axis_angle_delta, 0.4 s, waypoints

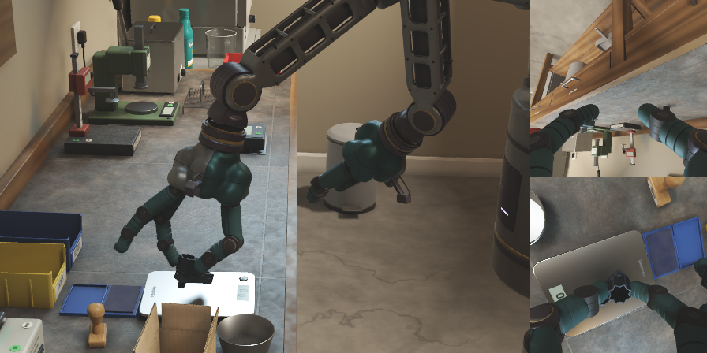R 839 305 96, 25 11 -96, 94 -27 21, 25, tips 0 -27 231, 37 124 232, 0 26 233, -37 142 224. L 557 9 122, 51 -49 -71, 70 71 1, 60, tips 0 45 232, 37 -164 207, 0 -43 235, -37 -164 207. Camera 656 1803 910, 2 -92 -39, -100 -3 2

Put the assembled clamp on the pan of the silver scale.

right position: 0.1 -0.1 -1.5; rotation: -0.90 -0.26 0.36 3.3; gripper: 1.0; thumb: 0.0 1.1 -0.5; middle: 0.0 -1.9 -0.7; ring: 0.0 0.0 0.0
left position: 0.0 0.0 0.0; rotation: -0.97 -0.17 -0.14 0.6; gripper: 6.0; thumb: 0.0 0.0 -0.1; index: 0.0 0.1 0.0; middle: 0.0 0.0 0.0; ring: 0.0 0.0 0.0
